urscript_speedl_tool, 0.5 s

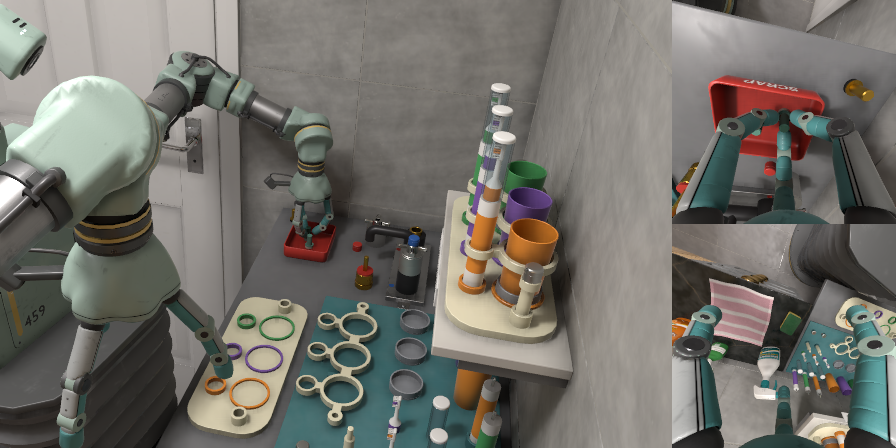R -159 444 434, 0 100 0, 37 0 93, 142, tips 0 -82 147, 71 41 147, -71 41 147. L -12 807 1259, 0 100 0, -50 0 87, 17, tips 0 17 147, 14 -8 147, -15 -8 147. Base. Camera 841, 3 53 85, 100 -7 0

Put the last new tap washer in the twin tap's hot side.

speedl(in_tool([0.000, 0.000, 0.000, 0.00, 0.00, 0.00]), a=5) # right
rq_move(0) # right
set_thumb([0.000, 0.000, 0.000]) # right
set_index([0.000, 0.000, 0.000]) # right
set_middle([0.000, 0.000, 0.000]) # right
speedl(in_tool([-0.001, 0.006, -0.044, -0.01, -0.01, 0.00]), a=5) # left
rq_move(212) # left
set_thumb([0.000, 0.000, 0.000]) # left
set_index([0.000, 0.000, 0.000]) # left
set_middle([0.000, 0.000, 0.000]) # left
set_base([0.000, 0.000, 0.000])
